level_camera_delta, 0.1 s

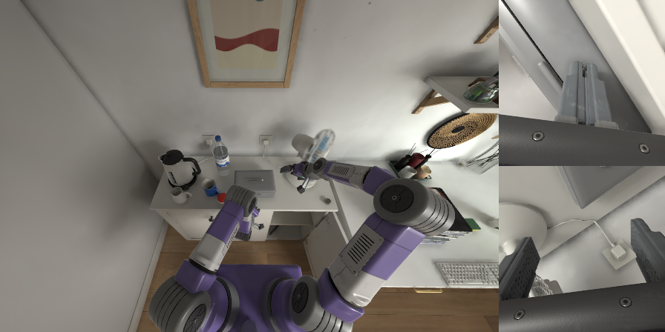R 208 684 491, -33 81 49, -90 -43 11, 94. L 30 908 461, 27 27 92, -69 72 -1, 2. Camera 1743, 0 78 62, 100 0 0

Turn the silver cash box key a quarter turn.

R492523516511507501500 L501500500500500519498
